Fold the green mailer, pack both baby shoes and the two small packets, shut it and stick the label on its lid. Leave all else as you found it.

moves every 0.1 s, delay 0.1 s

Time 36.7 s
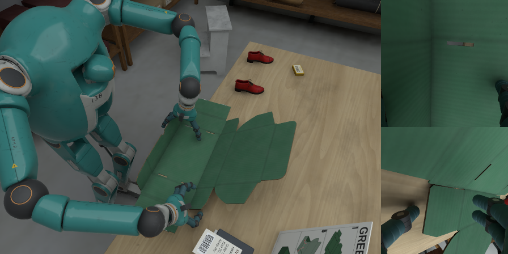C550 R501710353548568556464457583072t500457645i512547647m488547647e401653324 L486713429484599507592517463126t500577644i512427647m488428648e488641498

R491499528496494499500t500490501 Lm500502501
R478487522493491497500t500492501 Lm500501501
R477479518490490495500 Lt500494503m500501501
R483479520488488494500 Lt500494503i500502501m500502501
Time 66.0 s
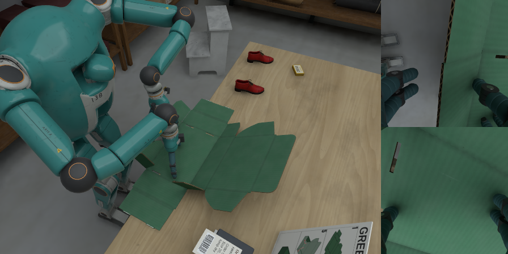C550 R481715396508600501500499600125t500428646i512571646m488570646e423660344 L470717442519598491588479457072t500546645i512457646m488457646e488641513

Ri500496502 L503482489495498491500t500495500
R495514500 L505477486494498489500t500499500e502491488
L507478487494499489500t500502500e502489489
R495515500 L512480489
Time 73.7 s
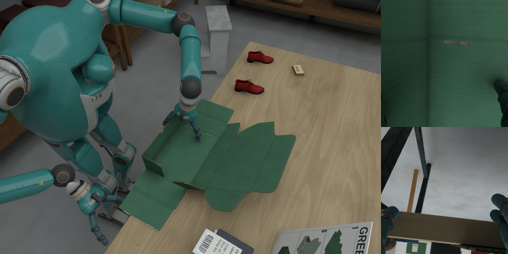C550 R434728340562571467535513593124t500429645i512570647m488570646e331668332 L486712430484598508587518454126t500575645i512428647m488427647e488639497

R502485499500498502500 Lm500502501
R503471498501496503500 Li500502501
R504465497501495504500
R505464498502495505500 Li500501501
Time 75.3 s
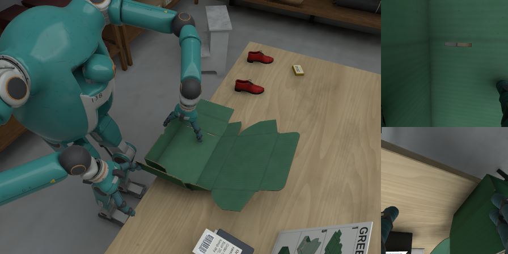C550 R455691352544587521490482598124t500429645i512570647m488569647e359642314 L487713429485599508588517455126t500578644i512426646m488426646e488639497

R526501505509488489500m500502499
R527501505509489490500 Lt500488504
R529503503511492493500 Lt500487504
R531507499514495497500
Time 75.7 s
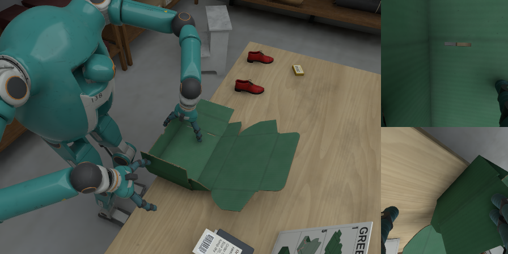C550 R466691355550576541472469591124t500429645i512570647m488570646e364652316 L487713429486599508587516454126t500577645i512425646m488426646e488639497

R533510496516498500500m500502500
R534512494517500502500m500501500
R534513494518501503500 Lt500488505
R534512495518501503500 Li500503502
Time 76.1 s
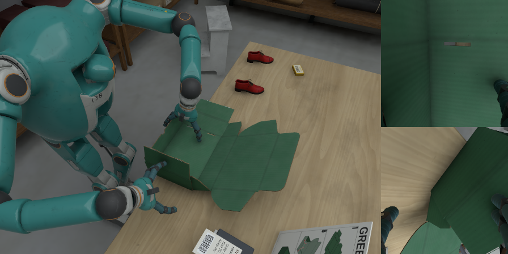C550 R481695354547564561471446579125t500429645i512570647m488572646e379664322 L487713429486599507587516454126t500576645i512425646m488426646e488639497

R530512497517500501500m500499500
R525511500515499498500 Lt500488504m500501501
R515510505514498494500 Li500504502
R508509510513497490500m500499501 Li500505502
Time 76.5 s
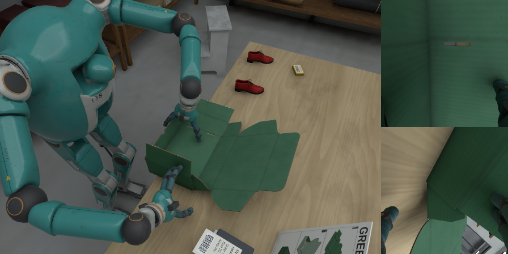C550 R491699355546546576467429562124t500429645i512570647m488571646e392671330 L487713429486599507587516454126t500575646i512425647m488426647e488639497

R505508512512496488500
R505506515512496488500 Lt500489503
R505505516513495489500m500499500 Li500504501
R505505516513495489500 Lm500501500
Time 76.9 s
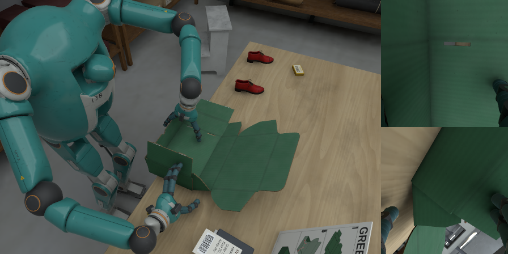C550 R493701361546521586451425544124t500429645i512570647m488570647e397679338 L487713429486599507587516454126t500574646i512427647m488426647e488639497

R504503515511493489500
R503501513509492489500 Lt500490503
R502500509505494493500 Li500501500
R500499506500498497500
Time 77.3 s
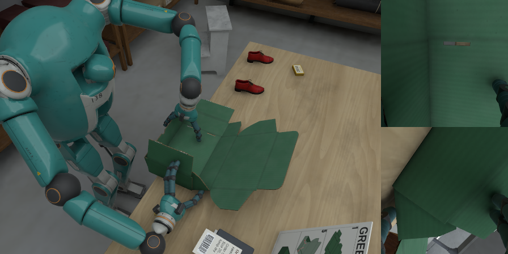C550 R493701366538502592437427527126t500427645i512570646m488570647e407679345 L487713429486599507587516454126t500574646i512428647m488426647e488639497

R495495506494499496500 Lt500491503i500500501
R488491510489499492500t500503501 Li500500501
R485489512486497492500 Lt500492503
R484489512485496495500e474499486 Li500502501
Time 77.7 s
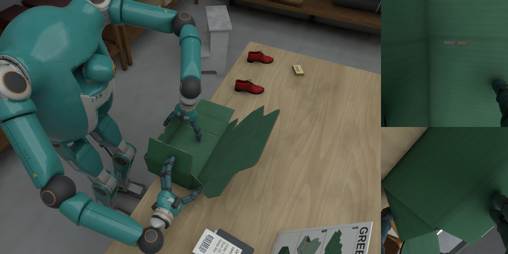C550 R488698369536509593430437534126t500427645i512571646m488570647e398682342 L487713429486599507587516453126t500574646i512425646m488426647e488639497

R485490512485495497500t500504502e479494484 Li500503501
R485491511486494498500t500505502i500498501 Lt500493503
R491495507491496499500t500506502 Li500503501
Lt500495502
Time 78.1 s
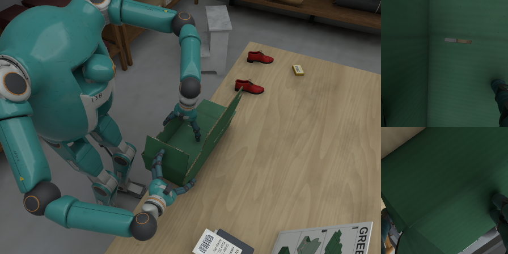C550 R483695373531524592425447539126t500426645i512570647m488570647e392680337 L487713429486599507587516453126t500572647i512426647m488426646e488639497

Rt500507502
Lt500496502
R499500502498501500500t500507502 Lt500497501
R495500506495505499500 Lt500498501
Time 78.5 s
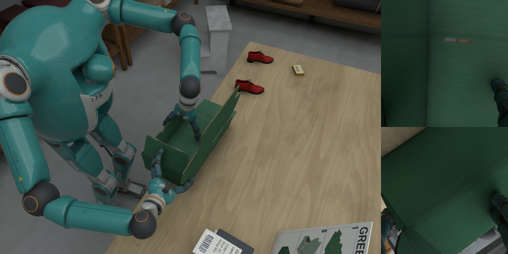C550 R483695373531525592425448540125t500428645i512570647m488570647e392680337 L487713429486599507587516453126t500572647i512427647m488426646e488639497

R491501511492510498500 Lt500498500
R493502512490510496500 Lt500499500
R499503512489508494500t500506502 Lt500499500m500502501
R503505512488505493500 Lt500499500
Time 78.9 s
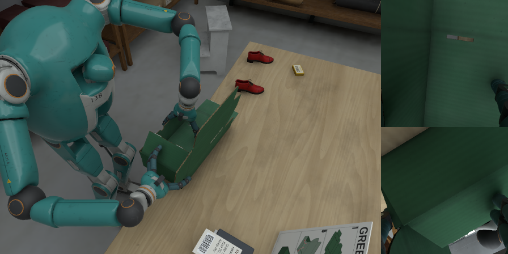C550 R480695376544534583428458555124t500429645i512570646m488570647e380682335 L486713429485599507587516453126t500572646i512427647m488425646e488639497

R503507512487503492500 Lt500501500
R503509511486501492500 Lm500503502
R503510509487500492500
R502506507492499495500 Lt500502499i500501500
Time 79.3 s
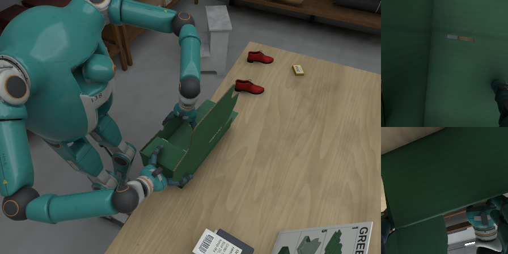C550 R482698379552541575426477563124t500430646i512571646m488570647e377683335 L486713429485599507587516453126t500573646i512427647m488425646e488639497

R501504505496500498500 Lm500504501
R499505503496506499500t500504501i500497501 Lt500502499i500499500
R496505501496513499500t500503501 Lt500503499
R493505498496517499500i500495502 Li500499500
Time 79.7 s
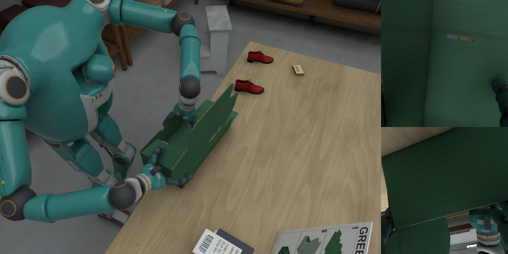C550 R481698379558542569432479570124t500431646i512573645m488570647e373683335 L486713429485599507587516453126t500573646i512426647m488427647e488639497

R492505496497518499500t500502501i500494503
R493505495497518499500i500493503 Lt500504499
R493505495498518499500t500502501i500492503
R494505495498518499500t500499500i500490503 Lt500504498m500500501
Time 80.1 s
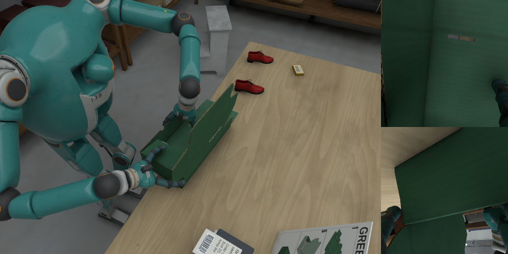C550 R478699376574543552452479585123t500432647i512575645m488570647e362684335 L486713429485599507587516453126t500574646i512426647m488428647e488639497

R496504495497517499500t500497499i500489503 Lt500504498
R498504496497512499500i500488504 Lt500504498
Rt500498499i500487504 Lm500501500
Ri500486504
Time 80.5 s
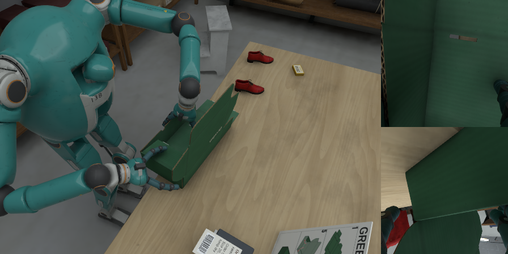C550 R477699375582542539466480592126t500430646i512575645m488570647e356688340 L486713429485599507587516453126t500576645i512426647m488426647e488639497

Ri500485505
R501504499498501501500t500504500i500486503m500496500
R498504501499505506500t500511500i500483502m500488500
R496503503499510511500t500511500m500488500
R495502504499512513500t500508500i500484502m500489500 Lt500502499m500499499
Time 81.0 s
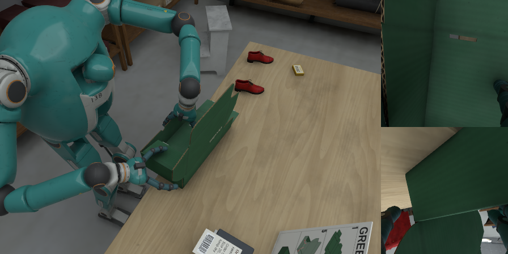C550 R476699375581547536472477593112t500437646i512570645m488562647e357690342 L486713429485599507587516453126t500575645i512426647m488427647e488639497

R495502504500512513500t500505500i500484502m500489500
R497501504501512514500t500504500i500484502m500489500 Lt500501500
R498501504501511515500t500505499i500485501m500489499 Lm500499500
R500501503500511515500t500506500i500485501m500489500 Lt500501500
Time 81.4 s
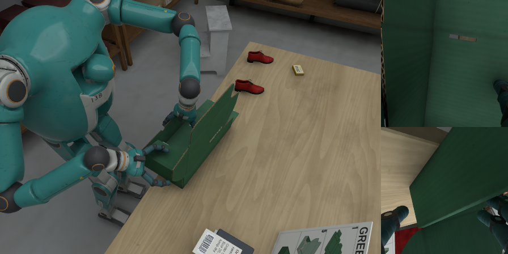C550 R473699377574562524493472596093t500444646i512559646m488549647e365693345 L486713429486599507587516453126t500575645i512426647m488426646e488639497

R501500503501510515500t500507500i500486501m500488500 Lt500501500
R502500502501510515500t500507500i500486501m500495500
R503500502501510515500t500507500i500486501m500495500
R504500502501511516500t500507500i500487501
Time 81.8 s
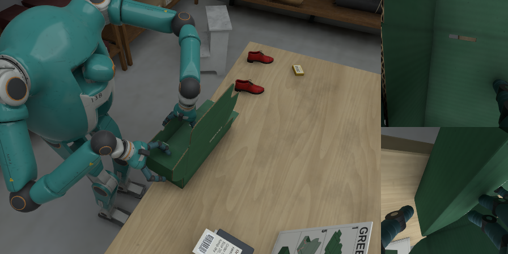C550 R473699379562577516512470595076t500452646i512551646m488538647e378692346 L486713429486599507587516453126t500575646i512426647m488425646e488639497

R504500502502511516500t500508500i500487500 Lt500501499
R504500500502510516500t500508500i500488500
R504501498501510515500t500501500i500496500m500496500e532488499
R504501497501510515500t500511498i500488499m500489498e529483493
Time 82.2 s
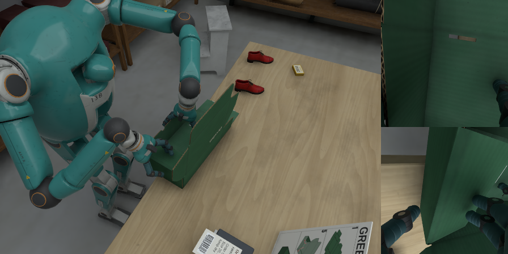C550 R473699380545589511532472591062t500461646i512543646m488536647e393689347 L486713429486599507587516453126t500575645i512426647m488425646e488639497

R504501496501510516500t500522495i500479497m500481496e527480491
R504501495501511516500t500527492i500474496m500480495e526479491
R504502495501510514500t500494502i500497501m500509502e522480492
R503502496500507509500t500486503m500516503e513488495
